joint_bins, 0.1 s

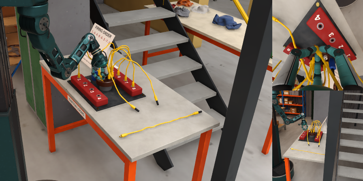R joints -53 21 97 -44 -111 -95, 397 297 1020, 11 12 -99, -67 74 1, 11, tips 0 -12 151, 13 7 151, -12 7 151. Torso joints 826. Base. Camera 270 -1473 1952, 17 85 -50, 99 -16 6

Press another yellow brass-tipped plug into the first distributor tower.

131 132 124 142 127 135 15 128 128 128 127 127 127 129 128 127 128 128 128 128
